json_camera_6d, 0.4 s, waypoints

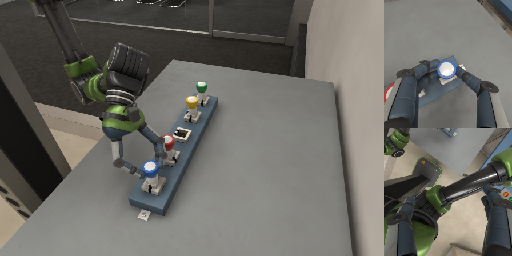R -460 -229 203, 13 77 62, 32 56 -76, 126, tips 0 -75 146, 12 74 147, -12 74 147. L -95 87 535, 46 88 9, -78 45 -45, 25, tips 0 20 144, 12 -23 146, -12 -22 146. Base. Camera 1376, -3 -75 -66
{"right": {"position": [-0.460, -0.229, 0.203], "rotation": [0.940, -0.295, 0.173, 0.318, 0.565, -0.761], "gripper": 0.126, "thumb": [0.000, -0.075, 0.146], "index": [0.012, 0.074, 0.147], "middle": [-0.012, 0.074, 0.147]}, "left": {"position": [-0.095, 0.087, 0.535], "rotation": [0.435, -0.132, -0.891, -0.776, 0.447, -0.445], "gripper": 0.025, "thumb": [0.000, 0.020, 0.144], "index": [0.012, -0.023, 0.146], "middle": [-0.012, -0.022, 0.146]}, "base": [0.000, 0.000, 0.000]}

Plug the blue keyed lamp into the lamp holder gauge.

{"right": {"position": [-0.461, -0.229, 0.203], "rotation": [0.940, -0.295, 0.173, 0.317, 0.564, -0.762], "gripper": 0.126, "thumb": [0.000, -0.075, 0.146], "index": [0.012, 0.074, 0.147], "middle": [-0.012, 0.074, 0.147]}, "left": {"position": [-0.095, 0.096, 0.544], "rotation": [0.437, -0.128, -0.890, -0.776, 0.447, -0.445], "gripper": 0.010, "thumb": [0.000, -0.009, 0.130], "index": [0.012, 0.004, 0.135], "middle": [-0.012, 0.004, 0.135]}, "base": [0.000, 0.000, 0.000]}
